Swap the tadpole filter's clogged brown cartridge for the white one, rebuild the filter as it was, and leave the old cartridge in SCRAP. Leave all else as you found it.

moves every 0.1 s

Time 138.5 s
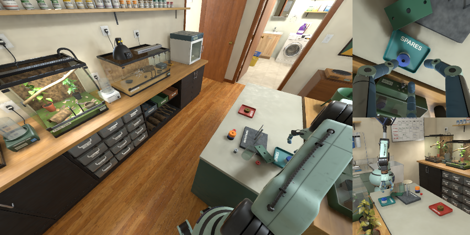C543 R681654345500600499560501580063t500461646i534520646m466520646e612557305

R506532473500467500500
R504527484500476500500
R502519493500485500500
R500510498500493500500
R500503499500498499500
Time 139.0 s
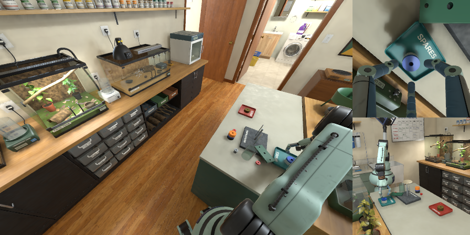C543 R683665339500600499531501595063t500461646i534520646m466520646e616560303

R500500500
R500499501500500500500
hold
R500500500
R500502499
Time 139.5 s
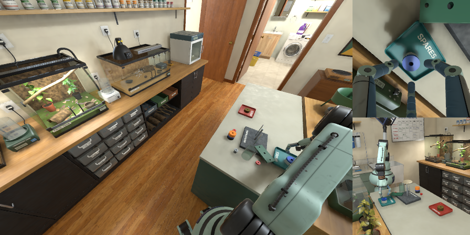C543 R683665339501600499531501595063t500461646i534520646m466520646e615560303

R500508499
R501515499
R501522500
R500525500t500504500i496498500m504497500
R500521500500502500500
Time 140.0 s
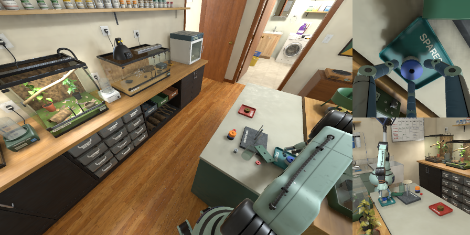C543 R683675338500600499531501595059t500463646i533519646m468519646e618565304

R500514500500503500500i496498500
R500507500500501500500t500504500i496498500m504498500
R500502500500498500500t500504500i496498500m504498500
R500500500i496497500
Rt500504500i496497500m503498500
